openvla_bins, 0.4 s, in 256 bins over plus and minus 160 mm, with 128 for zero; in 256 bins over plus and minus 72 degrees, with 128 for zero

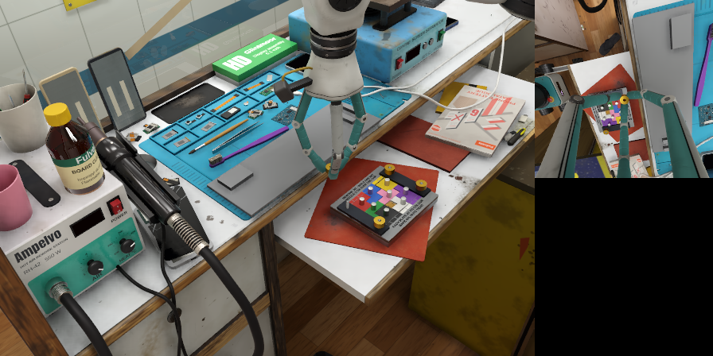R 101 -16 801, 7 75 65, -4 -65 76, 12, tips 0 -12 199, 12 6 199, -10 7 199. Base. Camera 1339, -8 -75 -65

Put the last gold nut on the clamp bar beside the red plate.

141 146 142 121 67 74 0 128 128 128 128 129 128 127 128 128 128 128 128
